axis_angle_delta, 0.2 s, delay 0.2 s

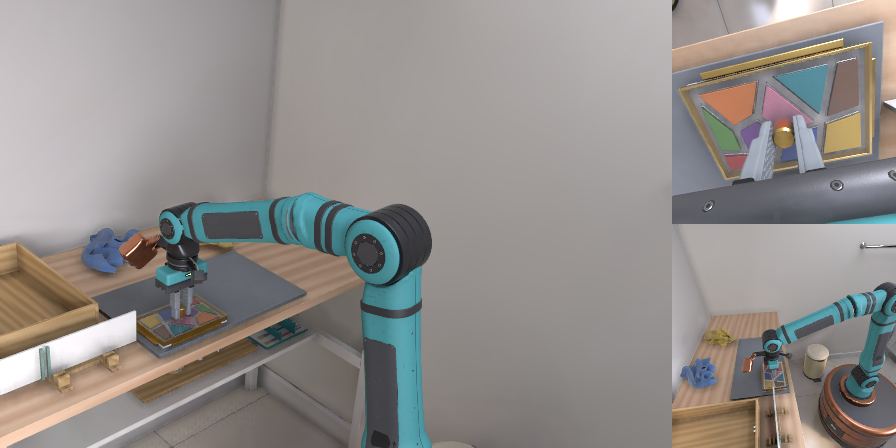R 658 219 47, 0 0 -100, -30 95 0, 20. Base. Camera -672 705 916, 76 -51 -40, -51 -85 11

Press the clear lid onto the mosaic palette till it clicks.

position: 0.0 0.0 0.3; rotation: 0.32 -0.95 -0.03 0.1; gripper: 0.0
base: 0.0 0.0 0.0
